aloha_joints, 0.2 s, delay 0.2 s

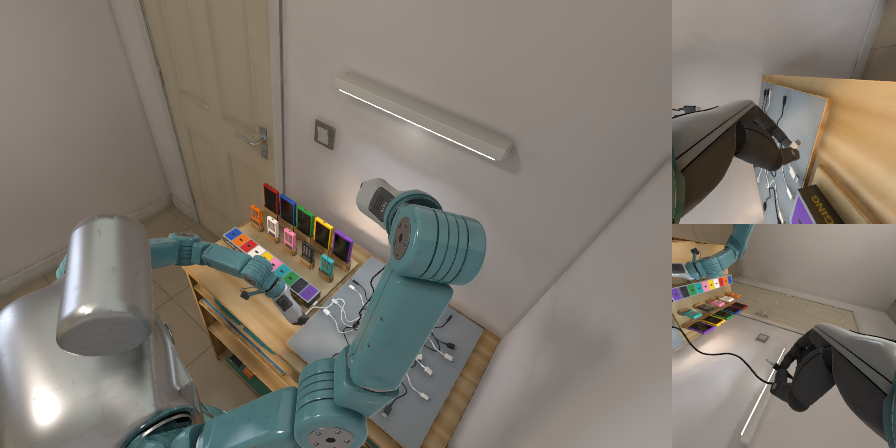R joints 136 26 -34 47 91 -103 -80, 516 -229 1486, 82 17 -54, -20 98 0, 0, tips 18 36 106, 19 53 108, 7 46 62. L joints 57 24 -62 108 47 -59 -36, 499 -19 865, 53 -5 -85, 8 100 -1, 0, tips 18 -36 124, 16 -56 125, 6 -45 63. Torso joints 261. Base. Camera 161 -456 1843, 49 50 -71, 77 -63 9
[0.992, 0.416, -1.088, 1.882, 0.813, -1.037, -0.624, 0.00, 0.018, -0.036, 0.124, 0.016, -0.056, 0.125, 0.006, -0.045, 0.063, 2.373, 0.462, -0.591, 0.827, 1.590, -1.796, -1.390, 0.00, 0.018, 0.036, 0.106, 0.019, 0.053, 0.108, 0.007, 0.046, 0.062, 0.261, 0.000, 0.000, 0.000]

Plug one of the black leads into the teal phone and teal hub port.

[0.992, 0.417, -1.087, 1.883, 0.813, -1.037, -0.624, 0.00, 0.018, -0.066, 0.110, 0.023, -0.025, 0.108, 0.006, -0.045, 0.062, 2.373, 0.462, -0.591, 0.827, 1.590, -1.796, -1.390, 0.01, 0.018, 0.045, 0.102, 0.022, 0.042, 0.099, 0.007, 0.046, 0.062, 0.261, 0.000, 0.000, 0.000]
